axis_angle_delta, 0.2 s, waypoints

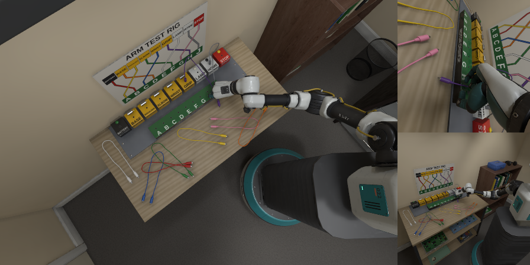R 505 -488 50, 6 -35 -93, 99 16 0, 11, tips 17 29 106, 17 66 108, 6 43 74, -10 40 66, -22 39 60. Base. Camera 624 -89 1096, -1 -19 -98, -100 3 1

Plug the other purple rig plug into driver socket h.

position: 0.0 0.0 -0.1; rotation: -0.52 0.69 0.51 0.1; gripper: 1.1; thumb: 0.0 0.0 0.0; index: 0.0 0.1 0.0; middle: 0.0 0.0 0.0; ring: 0.0 0.0 0.0; little: 0.0 0.0 0.0
base: 0.0 0.0 0.0
